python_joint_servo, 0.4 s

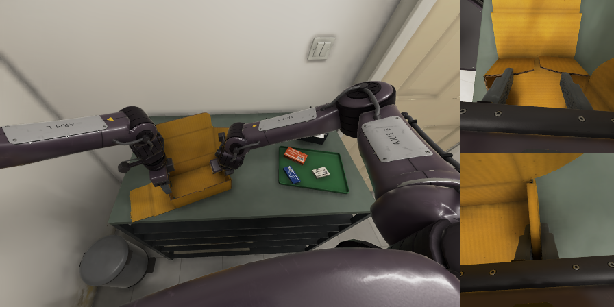R joints 84 31 -116 96 -46 -30 -36, 539 -107 35, 45 4 -89, 9 -100 0, 9. L joints 96 23 -118 88 -64 6 66, 501 109 82, 1 0 -100, 100 2 1, 65. Torso joints 826. Base. Head -16 52. Camera 122 -21 670, 59 -17 -79, -27 -96 0
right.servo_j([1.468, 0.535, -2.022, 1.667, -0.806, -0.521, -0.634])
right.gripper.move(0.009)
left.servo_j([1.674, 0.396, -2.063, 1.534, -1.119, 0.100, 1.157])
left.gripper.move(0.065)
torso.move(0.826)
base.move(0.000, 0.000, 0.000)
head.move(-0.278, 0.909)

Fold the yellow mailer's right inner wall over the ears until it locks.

right.servo_j([1.421, 0.511, -2.046, 1.616, -0.754, -0.530, -0.666])
left.servo_j([1.652, 0.386, -2.075, 1.512, -1.107, 0.102, 1.145])
left.gripper.move(0.067)
torso.move(0.823)
